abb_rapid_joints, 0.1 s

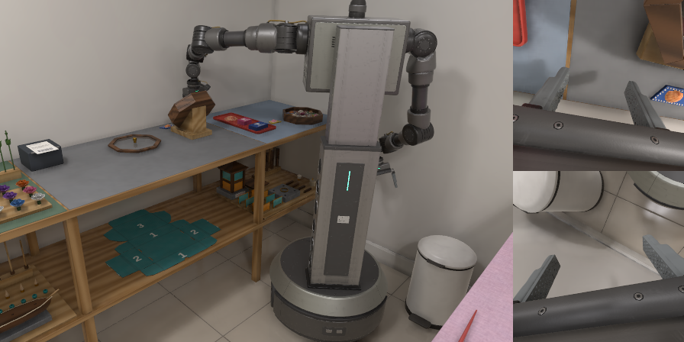R joints 1 13 -24 69 -45 -87 74, 259 -277 535, -29 -31 -90, 8 93 -35, 110. L joints 81 70 -108 60 -66 10 130, 429 691 847, 0 0 -100, -74 68 0, 74. Torso joints 768. Base. Camera -1609 326 1423, 91 2 -40, 3 -100 3
T_ROB_R: MoveAbsJ [1.1,13.1,-24.3,69.0,-44.7,-87.1,74.1], vmax, fine, tool0;
T_ROB_R: g_MoveTo 110.0;
T_ROB_L: MoveAbsJ [81.4,69.6,-107.8,59.9,-65.8,9.9,130.4], vmax, fine, tool0;
T_ROB_L: g_MoveTo 74.0;
Set_torso [768.1];
Set_base [0.0,0.0,0.0];

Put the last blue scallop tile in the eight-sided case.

T_ROB_R: MoveAbsJ [1.1,13.1,-24.3,68.9,-44.7,-87.0,74.0], vmax, fine, tool0;
T_ROB_L: MoveAbsJ [78.9,71.9,-109.0,51.5,-64.1,15.1,121.1], vmax, fine, tool0;
